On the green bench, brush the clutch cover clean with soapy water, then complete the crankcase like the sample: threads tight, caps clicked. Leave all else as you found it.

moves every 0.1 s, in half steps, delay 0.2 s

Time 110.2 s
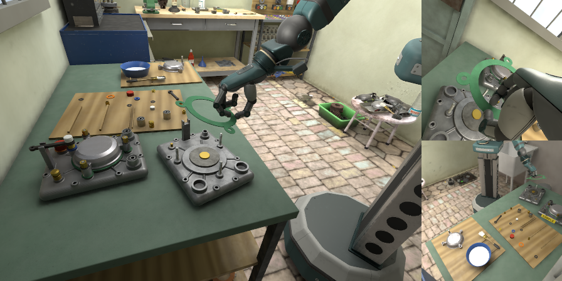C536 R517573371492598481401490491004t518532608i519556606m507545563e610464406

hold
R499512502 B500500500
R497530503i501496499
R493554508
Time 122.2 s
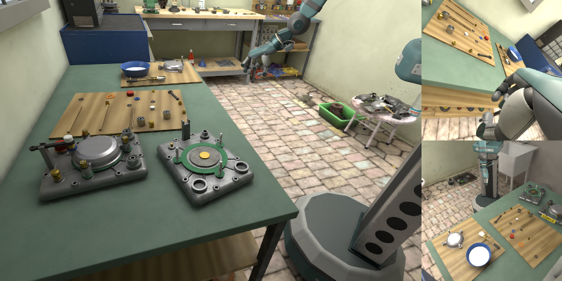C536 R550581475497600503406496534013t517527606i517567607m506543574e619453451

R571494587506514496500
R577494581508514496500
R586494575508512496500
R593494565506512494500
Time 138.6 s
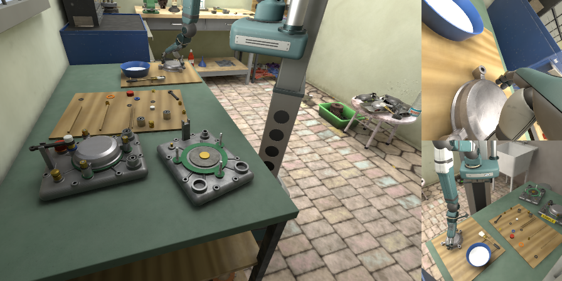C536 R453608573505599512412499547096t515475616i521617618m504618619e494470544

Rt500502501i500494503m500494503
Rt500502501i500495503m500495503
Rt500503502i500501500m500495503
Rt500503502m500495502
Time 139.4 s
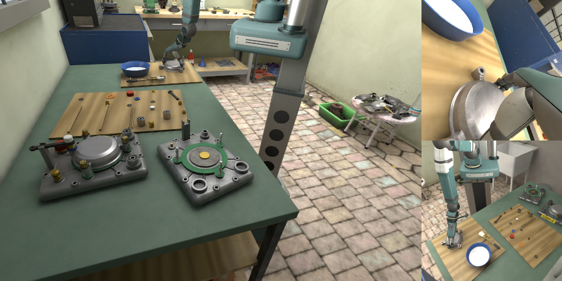C536 R453608573505599512412499547096t515481620i521610622m504609624e494470544

hold
Rt501540504i499470506m501482502
hold
hold
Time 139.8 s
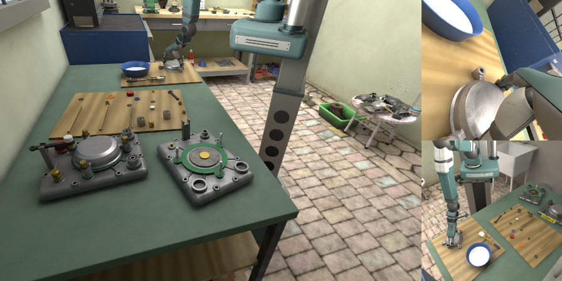C536 R453608573505599512412499547096t515485621i521608623m504608624e494470544

hold
R502502501
R502500501
R500498500
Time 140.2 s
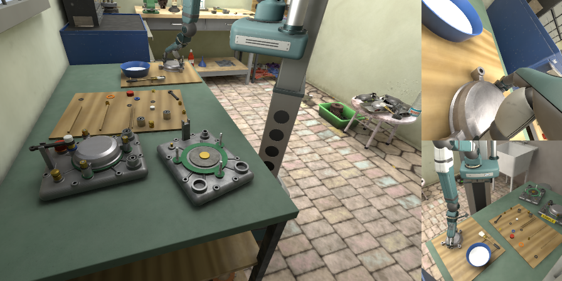C536 R453607573505599512412499547096t515485622i521607624m504607625e494470544

R500494500
R500492500
R500490500
R500490500
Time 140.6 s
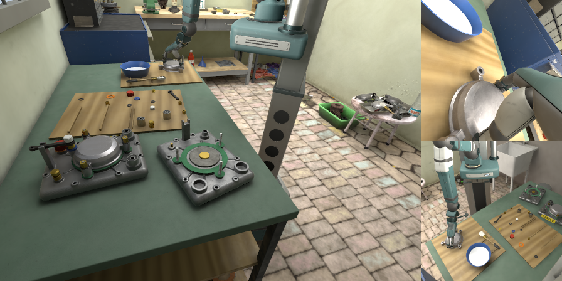C536 R453607573505599512412499547096t515486622i522608624m504607625e494469543

Rt501531502i498475504m501486501
R500504500t501524502i498480504m501490501
Rt501518502i498484503m501492501
Rt501512502i499487503m501494501
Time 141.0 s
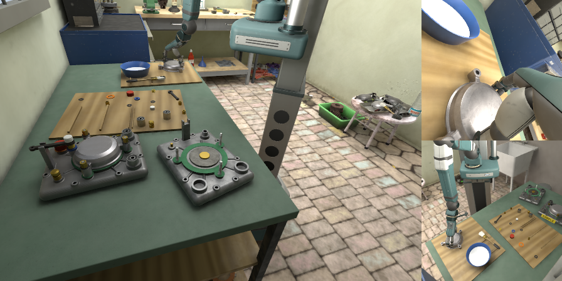C536 R453605573505599512412498547096t514490623i521604625m504603625e495467543

Rt501505501i499490503m501495501
Rt500501500i499494501m501497500
Ri500498500m500499500
Rt499500500i500501499m500501500
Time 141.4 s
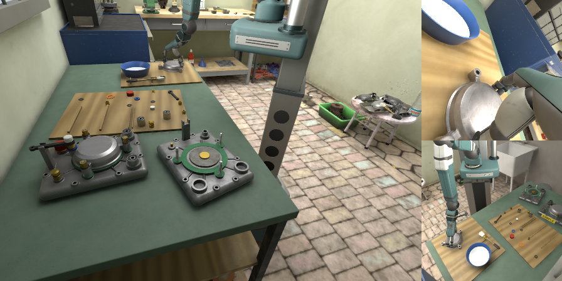C536 R453605574505599512412498547096t515490623i521605625m504604626e495467543

R503504499t500499500i500505497m500504499
Rt500498500i500507497m500506498
Rt500488495i500518489m500513493
Rt501485492i501519487m500510494
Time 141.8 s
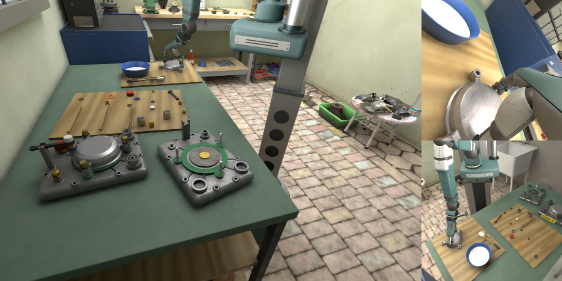C536 R453605573505599513412498547096t515486622i521605624m504606625e495467543

Rt499491494i501513491
Rt500498498i500499500
hold
Rt501502501
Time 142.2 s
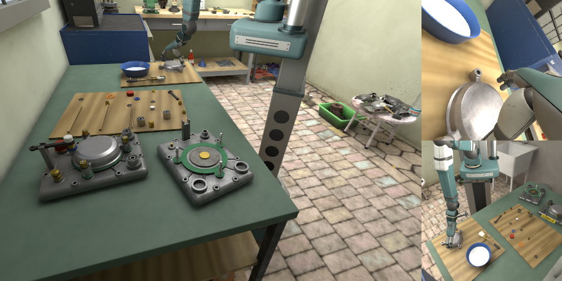C536 R453605573505599512412499547096t515474616i521623613m504617619e495468543

hold
Ri500499501
hold
hold
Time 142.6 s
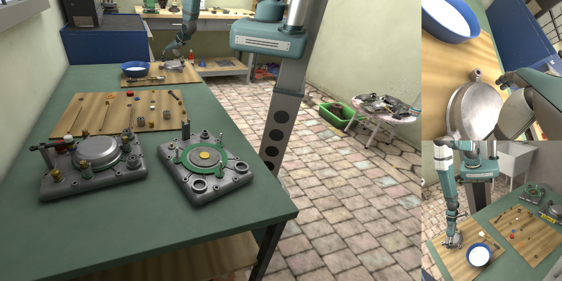C536 R453605573505599512412499547096t515476617i521617617m504617619e495468543

hold
R500506500497506503500t500502501i500499501
R500514500494512506500t500505502i500496502m500498501
R502518501492514505500t500501500i500498501
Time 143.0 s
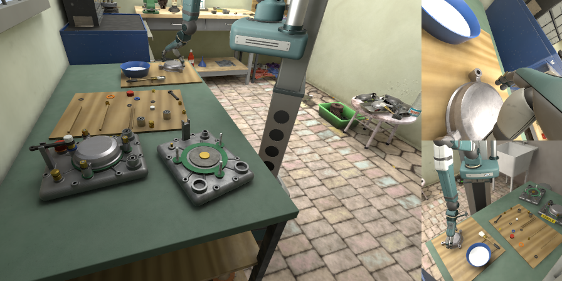C536 R453605573505599512412499548096t515477617i521617618m504617619e495468543

R502518501492512504500t500502500i500497501m500499500
Rt500507502i500494502m500498500
R500504500499502502500t499500500i501500500m500501500
Rt500503502i500498501m500499501
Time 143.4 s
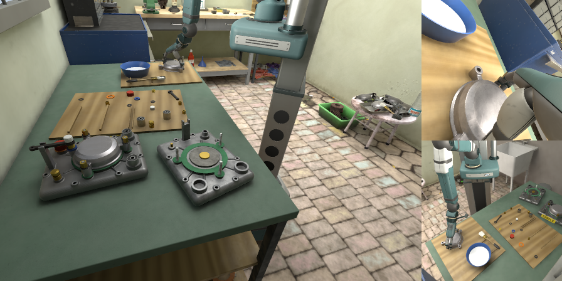C536 R453609573502600506417498555096t515480618i521613619m504615619e494470544

Rt500506502i500496501m500498501
Rt500510504i500493503m500495502
Rt501522505i500486504m500492502
Rt501535505i499476505m500488502
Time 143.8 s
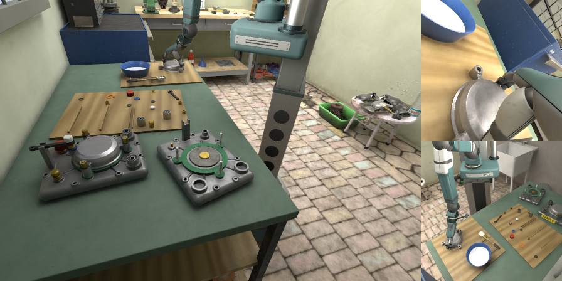C536 R453609573502600507417498556096t515483620i521611620m504614620e494471544

Rt502535504i499476505
Rt501537504i499474506m501488503
Ri499473506
Rm501488502
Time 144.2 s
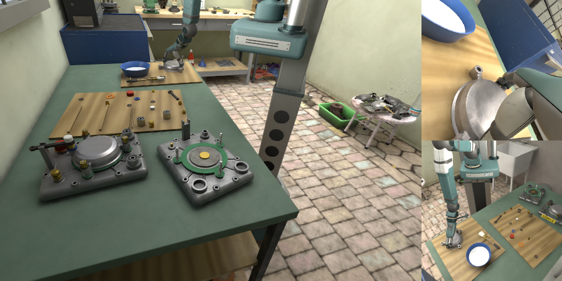C536 R453608573502600506417498556096t515486621i521611621m503611621e494471544

Rt502536503
hold
hold
hold
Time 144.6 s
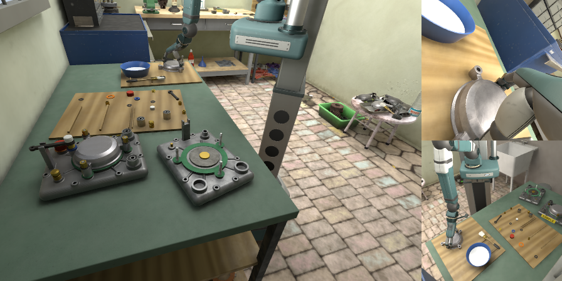C536 R453608573502600507417498556096t514486621i522610621m504611622e494471544

hold
hold
hold
Rm500486502
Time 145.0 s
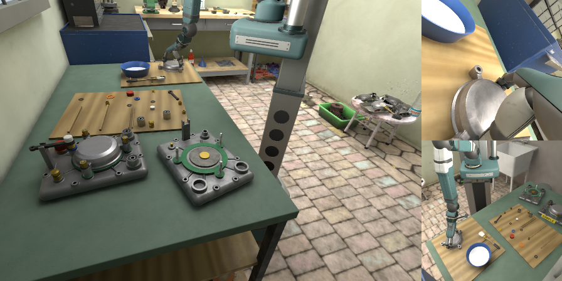C536 R453608573502600506417499556096t515487622i522611621m504611622e494470544

hold
hold
R500504500
R500502500
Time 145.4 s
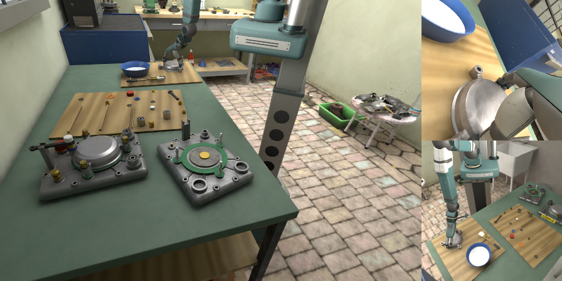C536 R453608573503600506417499556096t515488622i522612621m503612621e494470544

hold
R498500499t500533502i498471505
R498498499
R500496500
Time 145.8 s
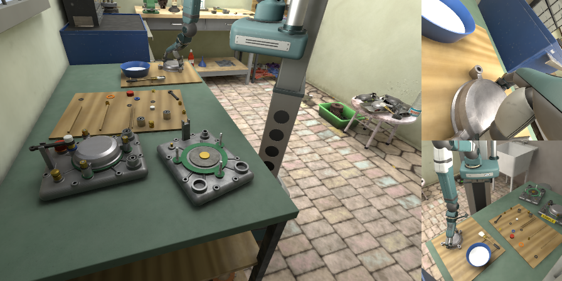C536 R453608573503600506417499556096t516488623i522612621m503612621e494470544

R500494500
hold
R500494500
hold
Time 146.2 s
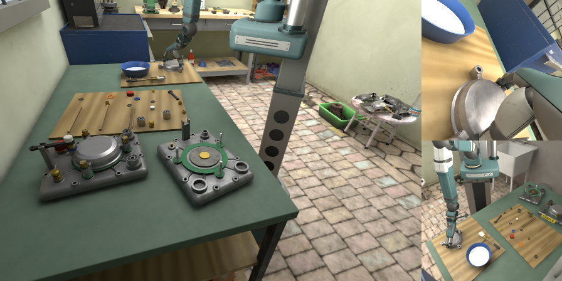C536 R453607573502600506417498556096t515488623i521611621m503611622e494470544

R500496500
hold
Rt499531502i499471505m502486502
hold
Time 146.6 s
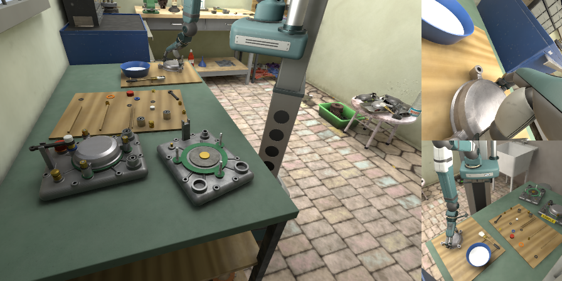C536 R453607573502600507417498556096t516488623i521611621m503611622e494469544

hold
hold
hold
R501496498
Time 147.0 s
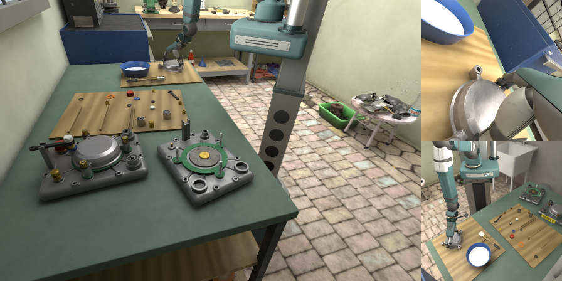C536 R453607573502600507417498556096t515488623i522611621m504610622e494469544

hold
R500496500
R500496500
hold
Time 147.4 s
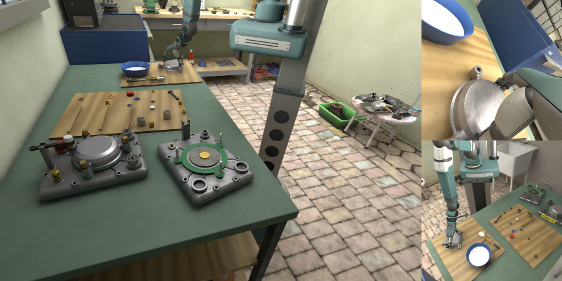C536 R453607573502600507417498556096t515488623i522611621m504610622e494469544

Rt498530502i499471505
hold
hold
R501496496
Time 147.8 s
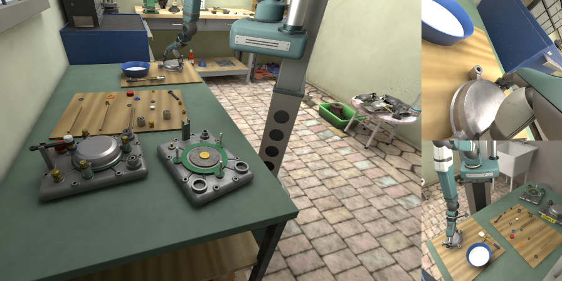C536 R453606573502600507417498556096t515488623i522610621m504610622e495469544

R503496491
R506494483500498500500
R508492477
R513490469498496499500
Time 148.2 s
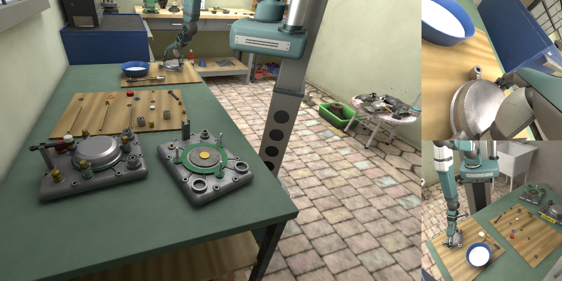C536 R454606572502600506417498555096t514488623i522610621m504610622e495468543

R516490461498496499500t500529502i497470505m501486502
R517490453499494497500
R518490449499492497500
R518490451498492499500
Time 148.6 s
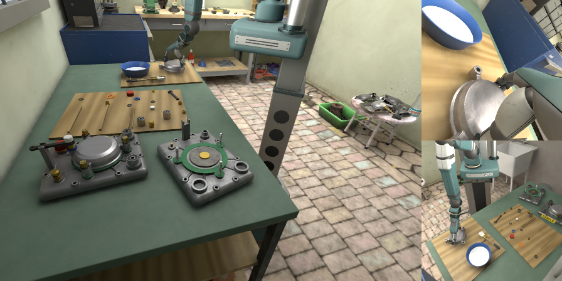C536 R456605565502600506415499553096t514488623i522610621m504610622e494466541

R516492455498494499500
R513492464498496499500
R510494472498496499500t501529502
R506496479
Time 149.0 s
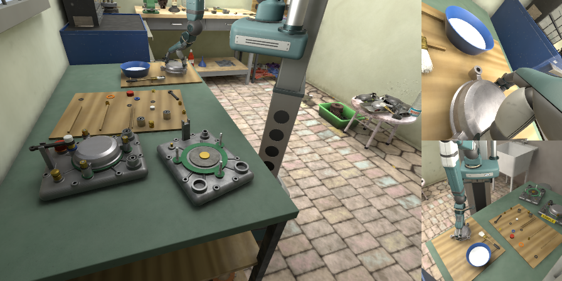C536 R460603555503600505413500549096t514488623i522610621m504610622e494463537

R503496486
R502496494500498500500
hold
hold
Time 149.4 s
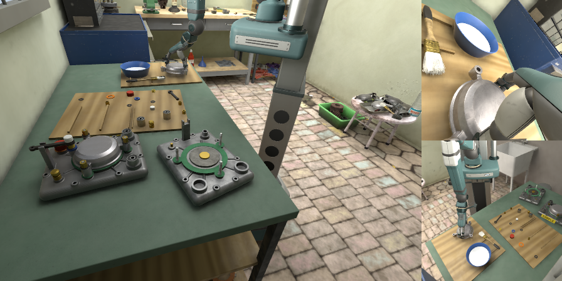C536 R461602552503600504412500548096t515488623i522610621m504610622e493462535

hold
R500498494
R500496487500498500500
R500494477500494500500
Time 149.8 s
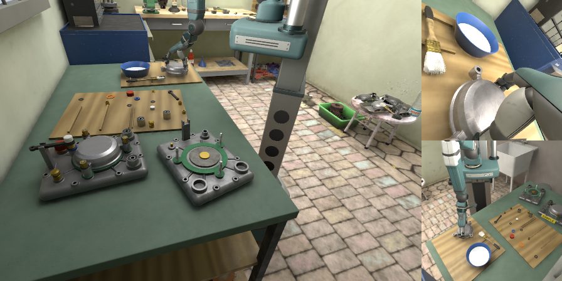C536 R461602551503600505412500547096t515488623i521610621m504610622e493462535

R499492468500492500500
R499488455500490500500
R499486442500486500500
R500484428500482500500t500528502i498469505m501486502
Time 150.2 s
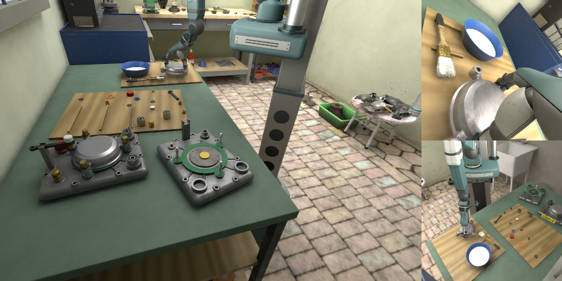C536 R461601546503600505410500543096t515488623i521610621m504610622e492461532

R500482417500478500500
R498478406500476500500
R499478396498472499500
R501482390498470499500t502536495i500470495m500473499
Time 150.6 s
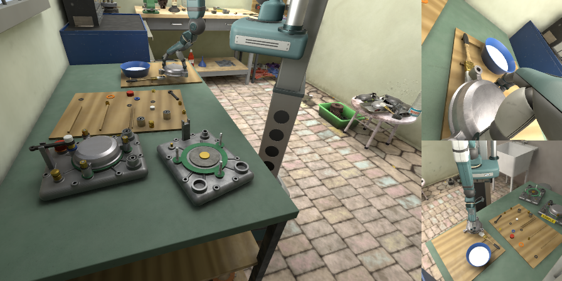C536 R461598531502600506405500531087t515498625i520598625m504603623e491458524

R502482388500468500500t503541487i501471492m500470497
R502484407500474500500t500507500i502496500m499494501
R502490448498486499500t499493503i501504503m499498502
R500498481i500505504m499499502
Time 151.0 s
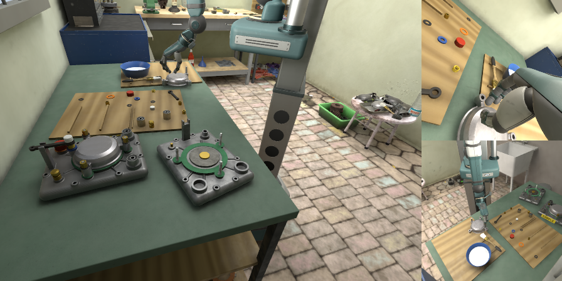C536 R461594510501600506400500510007t517544619i520558621m505573623e489453510

Rt499497502m500496501
R500500500500500500500t500502501i500495500m500495500
Rt500504500i500494500m500495500
Rt500505500i500494500m500494500
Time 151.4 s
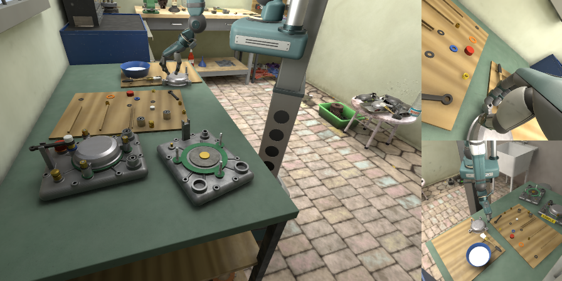C536 R461593506501600505400501506023t515531624i521564626m504574626e490452505

Rt500505500i500494500m500495500
Rt500504500i500494500m500495500
Rt500504500i500494500m500494500
Rt500505500i500494500m500495500
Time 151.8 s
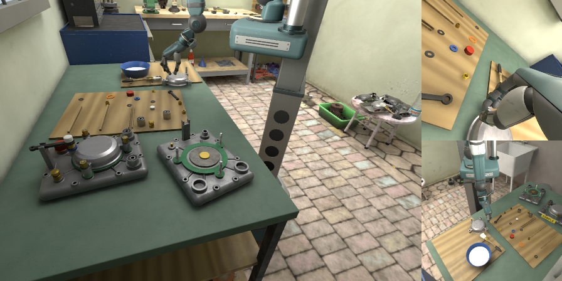C536 R461593506501600506400501506011t515537625i521557626m504568625e490452505

Rt500505500m500494500
Rt500492500i500507500m500501500
Rt500483500i501521500m500509500
Rt500470500i500531500m500524500
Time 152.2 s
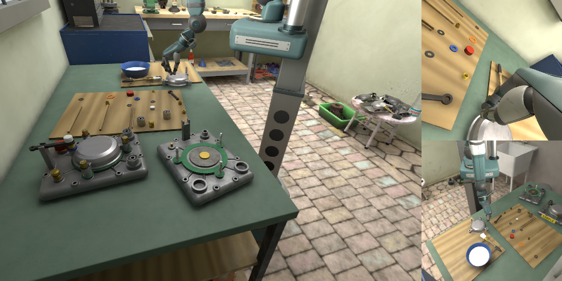C536 R461593506501600506400501506001t515540625i521552626m504561626e490452505

Rt500462500i500538500m500530501
Rt500463497i500540495m500538497
Rt500464492i500539487m500536491
Rt502469487i500535480m500534484
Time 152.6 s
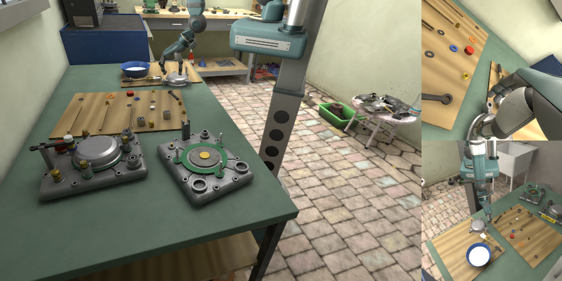C536 R461593506501600506400501506068t515506626i521589627m504588627e490452505

Rt501474484i500522485
Rt498485489
Rt498493492m500506495
R502500507499502502500t499506504i500488509m500495504
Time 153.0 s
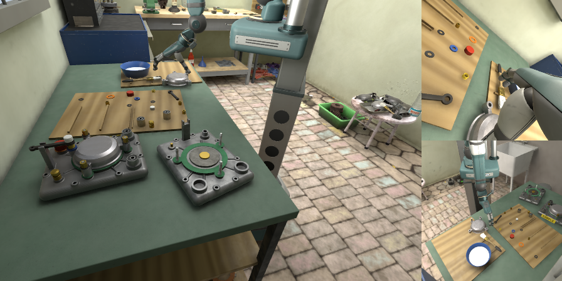C536 R461593506501600506400501506096t517468612i521628608m504626612e490452505

R505502523501506504500t500509507m500491508
R509506541504512508500i500498501m500499501
R513508558505516510500t500511506i499495502m500496501
R514510567504518512500t500500499i500497502m500496503
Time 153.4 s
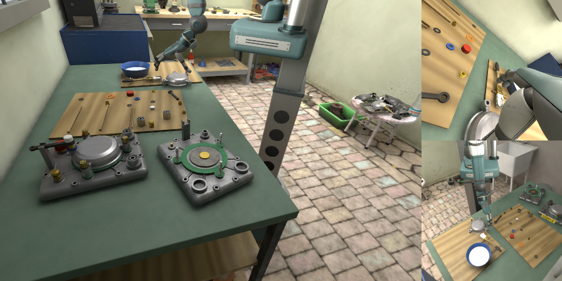C536 R462594509499600506400499509096t515471613i521620615m504622615e489453507

R514512569506518513500t500498499i500497503m500495504
R513518558505516510500t500497499i500499502m500497503
R509526535504510508500t500502501i500501500m500499500
R505526517t500512505i500492504m500494502
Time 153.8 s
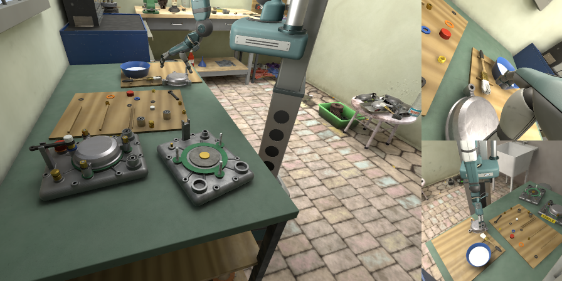C536 R464596522492599510403490521096t515474615i521618616m504619617e488458516

Rt500501500i500499500m500499500
R501504503t500504502i500496502m500499501
Rt500496499i500503499m500502500
Rt500497499i500502499
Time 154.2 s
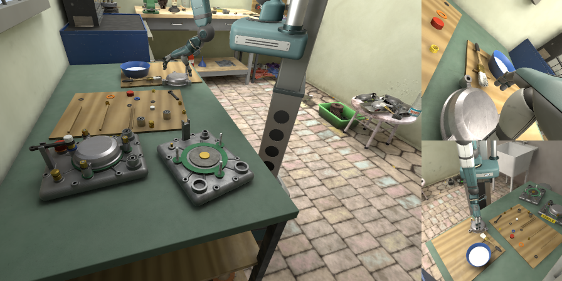C536 R465600525490599511404487524096t515479618i521615618m504616618e485464521

R500506500t500494497i500505497m500504498
R502516501t498496498m500503498
R502526501t500497498
R500532500
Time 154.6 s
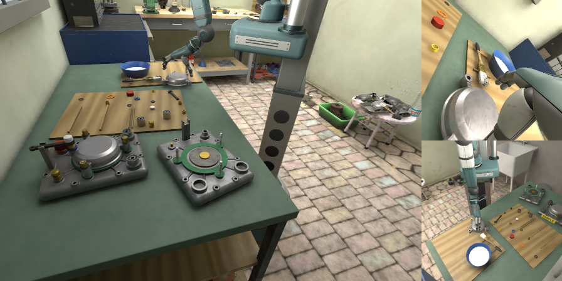C536 R465601525490599511404487524096t515475616i521618617m504619618e485464521

R500534500
R503530499
R500522500
R500516500
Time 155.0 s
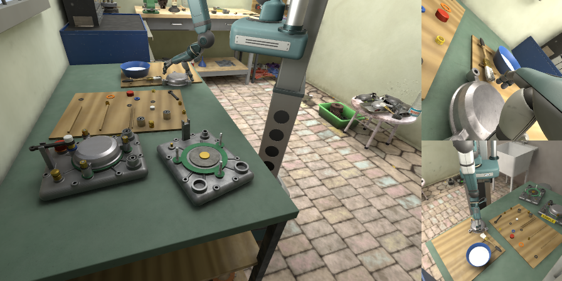C536 R465607525490599511404488524096t515473615i521620616m504620617e481471522

R500512500
hold
hold
hold
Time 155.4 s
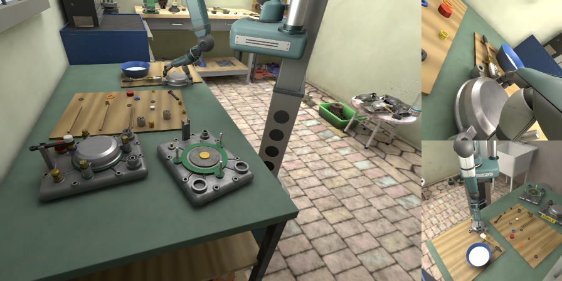C536 R465610525490599511404487524096t515473615i521620616m504620617e479476523

Rt500504503i500495504m500495504
Rt500505503
Ri500494504m500495504
Rt500503501i500492504m500494503
